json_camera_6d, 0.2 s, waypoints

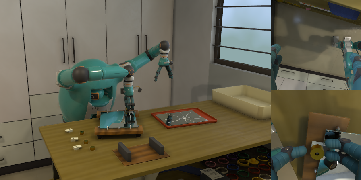R -42 116 1826, 0 97 25, 28 24 -93, 30, tips 0 -24 130, 12 23 130, -12 23 131. L 204 -88 2169, 0 96 26, -79 16 -59, 126, tips 0 75 145, 12 -74 147, -12 -74 147. Base. Camera 640, 0 -97 -26
{"right": {"position": [-0.042, 0.116, 1.826], "rotation": [0.960, -0.071, 0.271, 0.280, 0.243, -0.929], "gripper": 0.030, "thumb": [0.000, -0.024, 0.130], "index": [0.012, 0.023, 0.130], "middle": [-0.012, 0.023, 0.131]}, "left": {"position": [0.204, -0.088, 2.169], "rotation": [0.608, 0.210, -0.766, -0.794, 0.158, -0.587], "gripper": 0.126, "thumb": [0.000, 0.075, 0.145], "index": [0.012, -0.074, 0.147], "middle": [-0.012, -0.074, 0.147]}, "base": [0.000, 0.000, 0.000]}

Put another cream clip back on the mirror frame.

{"right": {"position": [-0.042, 0.116, 1.825], "rotation": [0.960, -0.072, 0.271, 0.280, 0.243, -0.929], "gripper": 0.029, "thumb": [0.000, -0.023, 0.130], "index": [0.012, 0.022, 0.131], "middle": [-0.012, 0.023, 0.131]}, "left": {"position": [0.203, -0.088, 2.169], "rotation": [0.608, 0.210, -0.766, -0.794, 0.158, -0.587], "gripper": 0.126, "thumb": [0.000, 0.075, 0.145], "index": [0.012, -0.074, 0.147], "middle": [-0.012, -0.074, 0.147]}, "base": [0.000, 0.000, 0.000]}
